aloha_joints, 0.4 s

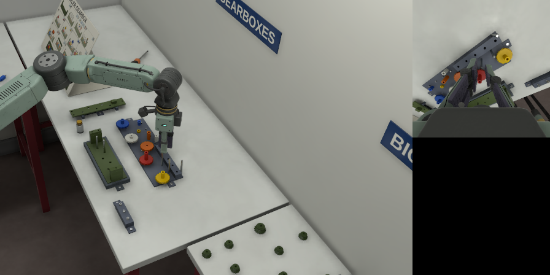R joints -5 104 88 75 -103 -96 -13, 728 -326 899, 0 1 -100, -85 -53 0, 16. Torso joints 592. Base. Camera -121 -1043 1921, 63 41 -66, 61 -78 9
[-0.094, 1.820, 1.531, 1.308, -1.801, -1.678, -0.221, 0.13, 0.592, 0.000, 0.000, 0.000]

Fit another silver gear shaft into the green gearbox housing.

[-0.098, 1.807, 1.535, 1.319, -1.789, -1.665, -0.226, 0.13, 0.592, 0.000, 0.000, 0.000]
